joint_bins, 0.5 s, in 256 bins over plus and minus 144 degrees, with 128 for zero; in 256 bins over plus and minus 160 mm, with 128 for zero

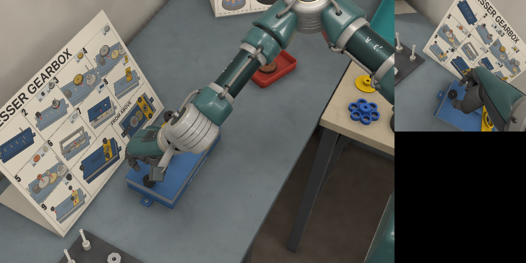R joints 100 25 -117 104 53 -62 93, 568 7 101, 0 0 -100, 100 4 0, 24, tips 15 20 124, 15 73 126, 6 44 74, -10 40 66, -21 39 60. Torso joints 729. Base. Camera 171 486 1043, 30 -53 -79, -87 -50 0

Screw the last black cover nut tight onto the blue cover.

126 127 127 127 125 129 129 64 128 128 128 128 128 128 128 128 128 128 128 128 128 128 128 129 128 128 128
